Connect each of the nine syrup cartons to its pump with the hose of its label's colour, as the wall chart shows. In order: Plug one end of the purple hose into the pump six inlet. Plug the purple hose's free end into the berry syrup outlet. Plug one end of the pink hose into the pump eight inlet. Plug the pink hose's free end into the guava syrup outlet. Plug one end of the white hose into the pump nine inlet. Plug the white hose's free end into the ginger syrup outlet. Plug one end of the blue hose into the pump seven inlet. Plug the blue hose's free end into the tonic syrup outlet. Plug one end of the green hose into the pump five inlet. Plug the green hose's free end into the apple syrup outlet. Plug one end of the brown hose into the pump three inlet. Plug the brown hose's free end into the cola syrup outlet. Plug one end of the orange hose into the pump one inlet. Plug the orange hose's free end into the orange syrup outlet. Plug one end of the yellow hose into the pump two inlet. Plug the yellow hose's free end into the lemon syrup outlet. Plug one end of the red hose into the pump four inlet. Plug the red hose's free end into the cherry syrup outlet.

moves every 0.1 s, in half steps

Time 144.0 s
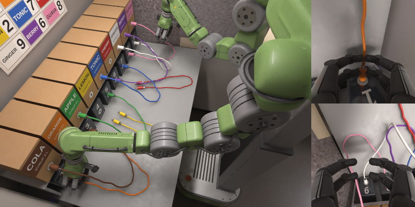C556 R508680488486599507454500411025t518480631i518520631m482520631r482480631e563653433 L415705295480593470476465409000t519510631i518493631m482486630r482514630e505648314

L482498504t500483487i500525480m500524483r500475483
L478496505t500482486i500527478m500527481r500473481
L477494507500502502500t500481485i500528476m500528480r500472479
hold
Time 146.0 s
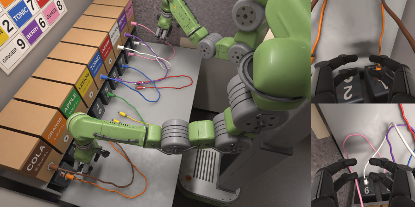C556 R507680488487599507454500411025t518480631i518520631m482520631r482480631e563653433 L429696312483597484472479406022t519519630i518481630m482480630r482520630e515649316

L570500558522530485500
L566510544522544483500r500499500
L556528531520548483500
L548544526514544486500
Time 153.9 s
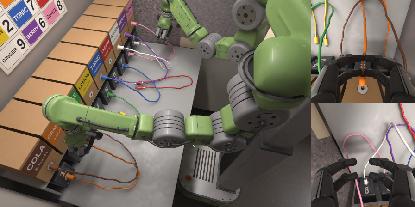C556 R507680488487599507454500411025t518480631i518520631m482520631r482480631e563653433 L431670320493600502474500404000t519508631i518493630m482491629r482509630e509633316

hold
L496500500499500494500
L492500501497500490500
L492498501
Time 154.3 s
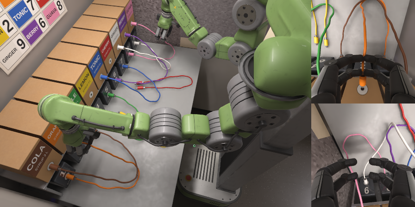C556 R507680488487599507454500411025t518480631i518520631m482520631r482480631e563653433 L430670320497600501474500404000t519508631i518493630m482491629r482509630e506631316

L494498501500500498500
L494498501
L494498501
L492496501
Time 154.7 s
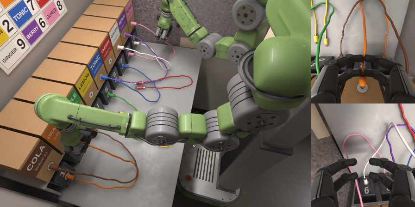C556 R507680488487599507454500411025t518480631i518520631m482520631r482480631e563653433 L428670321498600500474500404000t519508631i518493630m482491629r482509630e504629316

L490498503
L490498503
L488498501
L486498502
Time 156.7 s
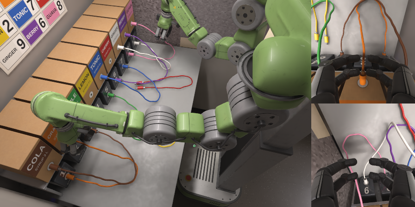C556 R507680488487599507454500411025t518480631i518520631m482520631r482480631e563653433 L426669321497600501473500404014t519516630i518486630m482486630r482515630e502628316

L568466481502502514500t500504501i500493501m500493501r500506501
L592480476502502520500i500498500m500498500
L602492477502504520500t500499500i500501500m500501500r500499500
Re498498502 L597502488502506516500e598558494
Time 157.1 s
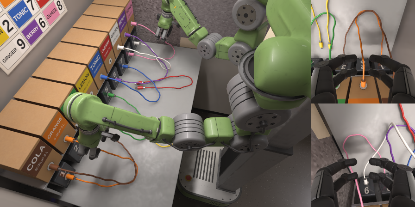C556 R508680488487599507454500411025t518480631i518520631m482520631r482480631e563653433 L446663317481598503471497404025t519521631i518479631m482479631r482521631e523636314

Re498496500 L581520520503506506500e573554503
L561536551503506496500
L539542572503504490500
L528546581504504485500
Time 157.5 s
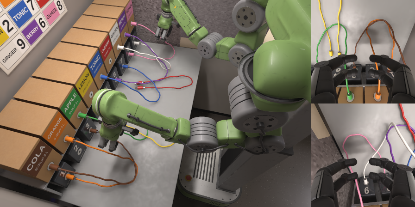C556 R507680488487599507454500411025t518480631i518520631m482520631r482480631e563652433 L457671328483598505467500405025t519520631i518480631m482480631r482520631e535645316

L528544581504504485500
L534544578502504488500e512510517
Re500498500 L539548574501502492500e518516514
L535554570501502496500
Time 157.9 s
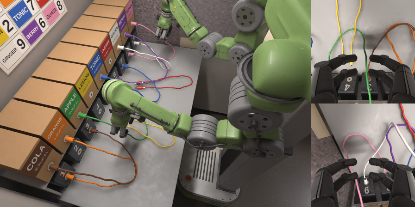C556 R507680488487599507454500411025t518480631i518520631m482520631r482480631e563652432 L465682345491599506466503406025t519520631i518480631m482480631r482520631e537648319

L511566557504504498500
L485574544504504500500
Re498498500 L479580539e489534511
L487576538502502504500
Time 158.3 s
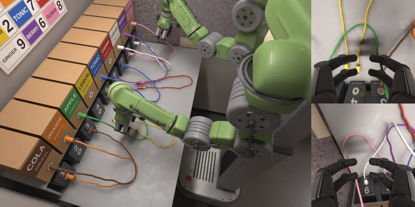C556 R507680488487599507454500411025t518480631i518520631m482520631r482480631e563652432 L463696355493599507464504407025t519520631i518480631m482480631r482520631e536656322

L502558532504502503500
L511538523
L507520511
L499508504
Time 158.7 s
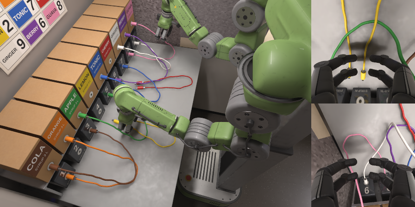C556 R508680488486599507454500411025t518480631i518520631m482520631r482480631e563652432 L464706361492599509463505407025t519520631i518480631m482480631r482520631e537661323

hold
hold
hold
L502500498
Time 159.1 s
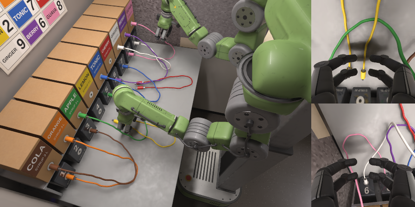C556 R507680488487599507454500411025t518480631i518520631m482520631r482480631e563652432 L463706361491599509463505407025t519520631i518480631m482480631r482520631e537661323

L500500500
L483506506498502502500
L463514513495504505500
L454524516495504505500
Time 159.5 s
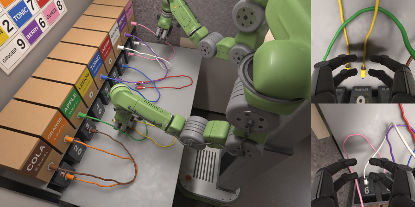C556 R508680488486599507454500411025t518480631i518520631m482520631r482480631e563652432 L459708362490599507461503408025t519520631i518480631m482480631r482520631e533661325

L455534514495504505500
L471534508
L490528503t500498500i500503500m500503500r500497500
L502518500t500495500i500505500m500505500r500495500
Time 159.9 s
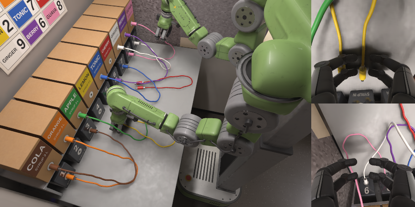C556 R507680488487599507454500411025t518480631i518520631m482520631r482480631e563652432 L452715365489599505460500408023t519519631i518481631m482481631r482519631e528661328

L502506498i500505500m500505500r500495500
Lt500496500i500505500m500505500r500495500
Lt500497500i500505500m500505500r500495500
Lt500497500i500505500m500501500r500499500
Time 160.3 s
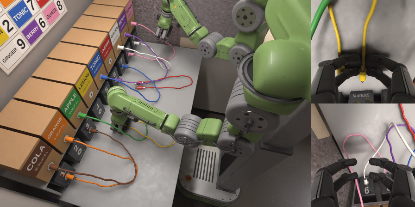C556 R508680488487599507454500411025t518480631i518520631m482520631r482480631e563652432 L452716365488599505460500408012t519514631i518487631m482485631r482515631e529662328

Lt500497500i500505500m500500499
Lt500496500i500505500r500500499
Li500505500
Lt500496500i500505500
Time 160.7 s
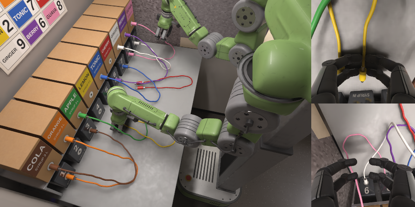C556 R507680488487599507454500411025t518480631i518520631m482520631r482480631e563652432 L452716365488599505460500408004t519511631i518491631m482484631r482516631e529662328

Li500505500
Lt500496500i500506500
L502502498t500497497i500506496m500506497r500494497
Lt500490492i500517488m500517490r500483490
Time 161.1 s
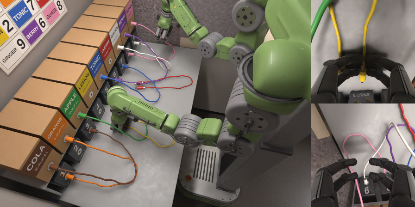C556 R508680488487599507454500411025t518480631i518520631m482520631r482480631e563652432 L452715365488599505460500408002t519510632i518492632m482485630r482515631e528661328

Lt500483486i500526478m500526482r500474482
Lt500481486i500528477m500527481r500472480
L502484498i500527478
L502452498t499483488i500525480m500526482r500474481
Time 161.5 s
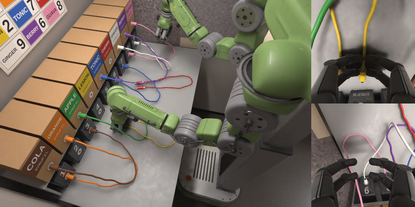C556 R507680488487599507454500411025t518480631i518520631m482520631r482480631e563652432 L452715365488599505460500408000t519509630i518493629m482486630r482514630e529661328

L502422498t499487491i500521485m500521486r500479486
L502404500500498500500t499490494i500516490m500516491r500484491
L502394500500496498500t500489493i500517489m500518490r500482490
L500390500500494498500t500487491i500520486m500520487r500480487
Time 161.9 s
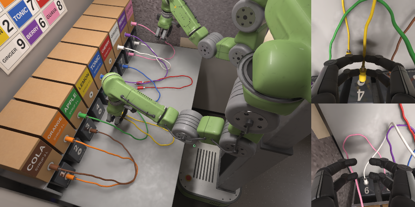C556 R507680488487599507454500411025t518480631i518520631m482520631r482480631e563652432 L452693365488599505462500408000t519509630i518493630m482486630r482514630e527655329

L500390496500494498500t500485490i500523483m500523485r500477485
L499392488500494498500t500483488i500525480m500525482r500475482
L497398472500492500500t500482486i500527477m500527480r500472479
L494410448500492502500
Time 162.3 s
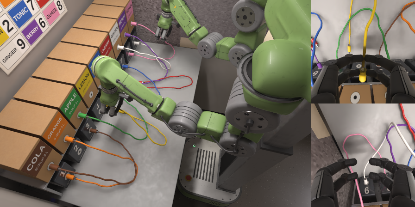C556 R507680488487599507454500411025t518480631i518520631m482520631r482480631e563652432 L451671361487599505466500406000t519509630i518493630m482486630r482514630e523643329

L489428425500492504500i500527478
L486452407501492506500
L484482403501492506500e510490465
L481520410500494502500
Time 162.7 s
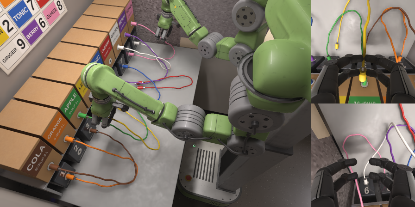C556 R507680488486599507454500411025t518480631i518520631m482520631r482480631e563652432 L448663342483598505472500404000t519509630i518493630m482486630r482514630e525638323

L481554430498494496500t499483488i500526480m500526482r500474481
L483584464495496493500t499486491i500521485m500522486r500478486
L485598490495500493500t500488492i500519487m500519488r500481488e492538499
L482602500495500495500t500486491i500521485m500522486r500478486
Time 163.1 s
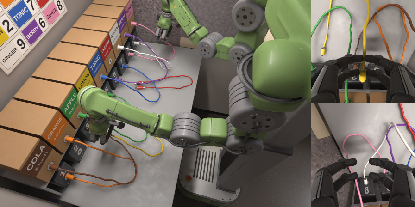C556 R507680488487599507454500411025t518480631i518520631m482520631r482480631e563652432 L444679335488599503473500404000t518509630i518493630m482486630r482514630e523644320

L475600497492498497500t500484489i500524482m500524484r500476483
L463592491486500504500t500483487i500526479m500526481r500473481
L452578474477500509500t500482486i500527478m500528480r500472480
L449558450465500512500
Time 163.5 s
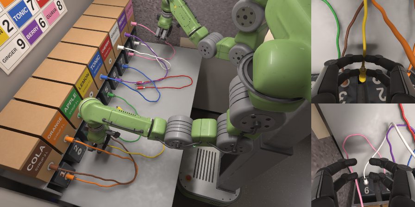C556 R507680488487599507454500411025t518480631i518520631m482520631r482480631e563652432 L435701331487599489474486405000t519509630i518494630m482486630r482513630e518651321

L456538439464500515500
L469520447469502514500r500472479
L481508464479502511500
L490502485489500505500
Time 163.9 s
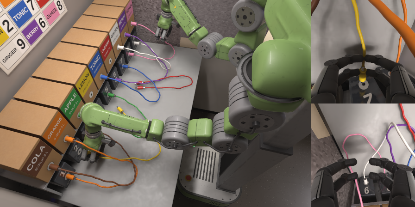C556 R507680488487599507454500411025t518480631i518520631m482520631r482480631e563652432 L428705321480594472475467409000t519509630i518494630m482486630r482514630e516654322

L496498497t500484489i500524482m500524483r500476483
Lt500488492i500519487m500519488r500481488
Lt500491495i500514492m500514493r500486493
Lr500486492
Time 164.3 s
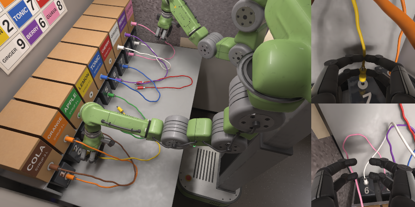C556 R507680488487599507454500411025t518480631i518520631m482520631r482480631e563652432 L427705321479593470475465410000t519510631i518494631m482486630r482514631e516654323

Lm500514492
L500498500
L494498501500498498500
L490500499500496498500
L490500499500498498500
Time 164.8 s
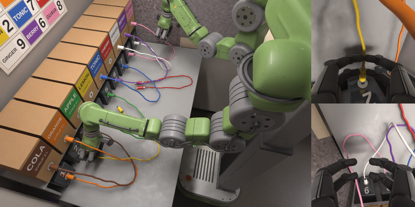C556 R508680488487599507454500411025t518480631i518520631m482520631r482480631e563652432 L426705321480593469476465409000t519510631i518494631m482486630r482514631e513653323

L490500501
L490496503
L492498503
L490498501t500489493i500516489m500516491r500484490
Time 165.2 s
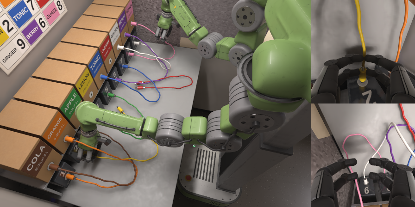C556 R507680488487599507454500411025t518480631i518520631m482520631r482480631e563652432 L424705321481593469476465409000t519510631i518494631m482486630r482514631e511651324

L486498502t500488491i500519487m500518489r500481488
L484498504t500486490i500521484m500521486r500479486
L484498504t500484489i500523482m500524484r500476484
L480496504t500482487i500525479m500526482r500474481
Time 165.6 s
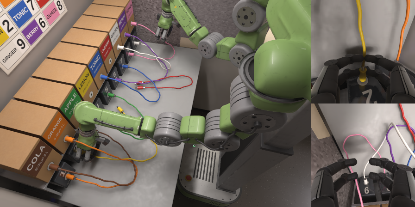C556 R508680488486599507454500411025t518480631i518520631m482520631r482480631e563652432 L422706322481593469476465409000t519509631i518494630m482486630r482514630e509651324

L476496505t500481486i500527477m500528480r500472479
L478496505
L486494502t500481486
L496496500
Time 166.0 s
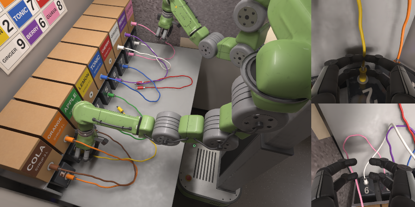C556 R508680488486599507454500411025t518480631i518520631m482520631r482480631e563652432 L421705322481593469476465409000t519509630i518494630m482486630r482514630e507650325

L502496498
L504496500
hold
hold
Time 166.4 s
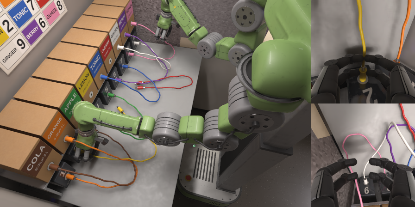C556 R507680488487599507454500411025t518480631i518520631m482520631r482480631e563652432 L421705322481593469476465409000t519509630i518494630m482487630r482514630e509651324

L502496500t499482486i500527478m500527480
L504496500t500489491i500518486m500520487r500480486
Lt500502498i500500497m500505496r500495496
L506494501t500510500i500488500m500495500r500505500
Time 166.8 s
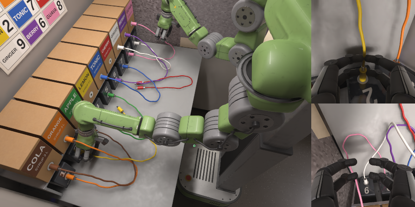C556 R507680488487599507454500411025t518480631i518520631m482520631r482480631e563652432 L421705322481593469476465409000t519510630i518493630m482486630r482514630e509651324

L520474514506500499500t500511501i500485501m500493500r500507500
L536454528514500496500t500510501i500485501m500492501r500507500
L558456545527500493500t500504501i500493501m500495501r500504501
L573464555539502489500i500499500m500499500r500501500
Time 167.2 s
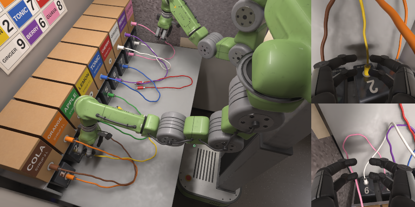C556 R507680488487599507454500411025t518480631i518520631m482520631r482480631e563652432 L428698328483596479475475406027t519521630i518478631m482479631r482521630e514650324

L574450543539502489500t500499500
L565428524531502492500m500501500
L552410510520500500500
L538398501511500507500
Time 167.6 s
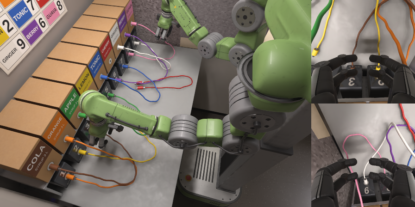C556 R507680488487599507454500411025t518480631i518520631m482520631r482480631e563652432 L442684335486599501474498404024t519520630i518480630m482480630r482521630e522648320

L526392499508500513500
L521392503506502515500
L521400524503506512500
L524420549501512506500
